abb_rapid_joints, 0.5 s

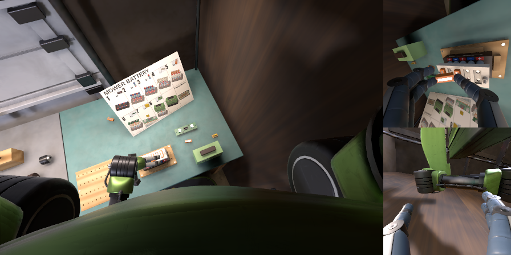R joints 0 -60 99 2 109 0, -2 -227 1275, -13 -2 99, -99 3 -13, 126, tips 0 -75 146, 12 74 147, -12 74 147. L joints -10 -41 133 -14 -79 -76, 260 153 998, 23 -49 -84, 11 87 -47, 33, tips 0 21 147, 12 -32 147, -12 -26 148. Torso joints 814. Base. Head -7 68. Camera 84 -7 1794, 37 -4 -93, -12 -99 0
T_ROB_R: MoveAbsJ [0.0,-60.0,98.6,1.9,108.9,0.2], vmax, fine, tool0;
T_ROB_R: g_MoveTo 126.1;
T_ROB_R: Set_thumb [0.0,-74.9,145.6];
T_ROB_R: Set_index [11.5,73.7,146.7];
T_ROB_R: Set_middle [-11.5,73.7,146.7];
T_ROB_L: MoveAbsJ [-9.9,-41.4,132.7,-13.5,-79.1,-76.4], vmax, fine, tool0;
T_ROB_L: g_MoveTo 33.3;
T_ROB_L: Set_thumb [0.0,21.0,146.6];
T_ROB_L: Set_index [11.5,-32.3,146.6];
T_ROB_L: Set_middle [-11.5,-26.5,147.7];
Set_torso [813.6];
Set_base [0.0,0.0,0.0];
Set_head [-6.9,68.2];

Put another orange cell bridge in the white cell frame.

T_ROB_R: Set_thumb [0.0,-74.8,145.6];
T_ROB_R: Set_index [11.5,73.6,146.8];
T_ROB_R: Set_middle [-11.5,73.6,146.8];
T_ROB_L: MoveAbsJ [-7.8,-38.3,133.4,-14.1,-66.7,-122.4], vmax, fine, tool0;
T_ROB_L: g_MoveTo 18.1;
T_ROB_L: Set_thumb [0.0,16.5,145.4];
T_ROB_L: Set_index [11.5,-32.6,146.6];
T_ROB_L: Set_middle [-11.5,-18.2,145.9];
Set_head [-7.0,68.2];
